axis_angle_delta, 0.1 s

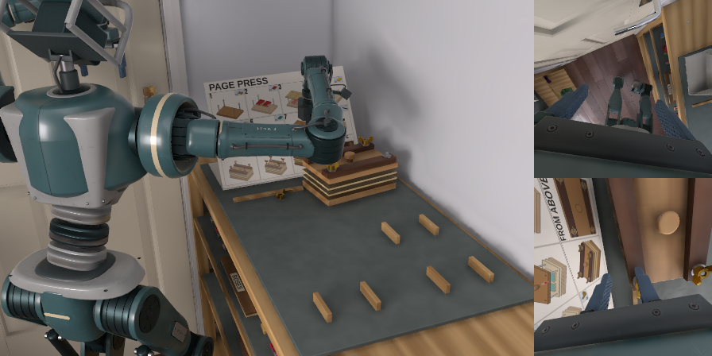R 425 -444 125, 0 0 -100, -74 -67 0, 39. L 389 150 310, 0 0 -100, 0 -100 0, 110. Base. Camera -982 -743 708, 86 27 -43, 28 -96 -4

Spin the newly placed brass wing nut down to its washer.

right position: -1.8 -0.2 0.0; rotation: -1.00 -0.02 -0.01 0.1; gripper: 4.0
left position: 0.0 0.0 0.0
base: 0.0 0.0 0.0
